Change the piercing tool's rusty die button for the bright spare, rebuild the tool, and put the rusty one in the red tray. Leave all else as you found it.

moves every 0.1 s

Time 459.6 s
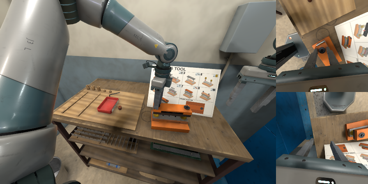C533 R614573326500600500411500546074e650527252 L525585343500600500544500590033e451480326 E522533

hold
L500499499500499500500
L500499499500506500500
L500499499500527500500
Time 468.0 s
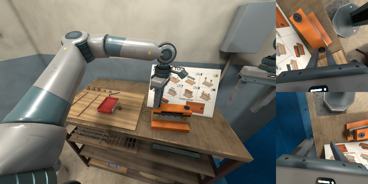C533 R614573326500600500411500546074e650527252 L525585343500600500437500423029e441515350 E522533

L500500498500585500500e503525510
L500500498500585500500
L500500498500584500500
L500500498500583500500e504522507
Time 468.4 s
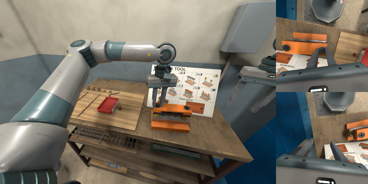C533 R614573326500600500411500546074e650527252 L525585343500600500400500501029e441522353 E522533

L500500498500582501500
L500500498500581501500
L500500498500568501500
L500500498500546501500
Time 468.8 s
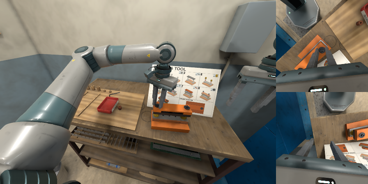C533 R614573326500600500411500546074e650526252 L525585343500600500434500575029e442528355 E522533

hold
hold
hold
hold
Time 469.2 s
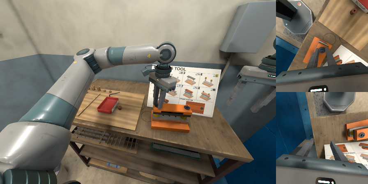C533 R614573326500600500411500546074e650526252 L525585343500600500451500587029e443530356 E522533

hold
R500500499500478500468 L500500498500500500511
R501500499500459500500 L500499498500496500500e499496499
R501500499500458500500 L500499498500476500500
